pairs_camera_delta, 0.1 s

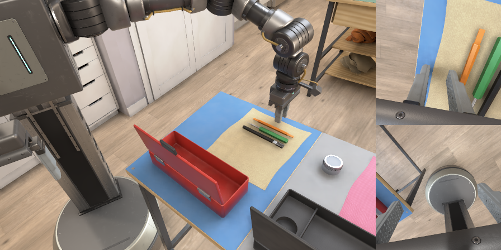R -299 108 475, 11 73 67, -91 35 -23, 110. L 314 -29 894, 11 73 68, -69 54 -47, 26. Base. Camera 1444, -11 -73 -67

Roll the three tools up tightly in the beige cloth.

R: position x=+0 y=+0 z=+0 | L: position x=+2 y=+10 z=+9 rotation rx=-0.1 ry=+0.0 rz=-0.1 | base forward=+0 left=+0 turn_left=+0.0
